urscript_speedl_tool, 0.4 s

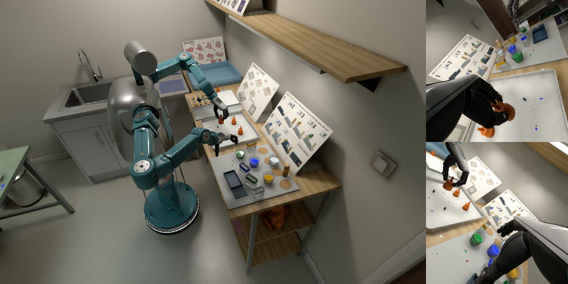R 18 759 808, 17 98 12, 80 -21 57, 96, tips 15 -12 123, 21 106 124, 4 106 125. L 0 805 1139, -1 100 0, -87 -1 49, 20, tips 16 -28 124, 21 -63 125, 4 -63 125. Base. Camera 1832, -4 66 75, 100 6 0

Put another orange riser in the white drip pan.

speedl(in_tool([0.000, 0.000, 0.000, 0.00, 0.00, 0.00]), a=5) # right
rq_move(0) # right
set_thumb([0.000, 0.000, 0.000]) # right
set_index([0.000, 0.000, 0.000]) # right
set_middle([0.000, 0.000, 0.000]) # right
speedl(in_tool([0.092, -0.077, 0.043, 0.00, 0.00, 0.00]), a=5) # left
rq_move(241) # left
set_thumb([-0.004, 0.000, 0.000]) # left
set_index([0.000, 0.001, -0.002]) # left
set_middle([0.000, 0.000, 0.000]) # left
set_base([0.000, 0.000, 0.000])
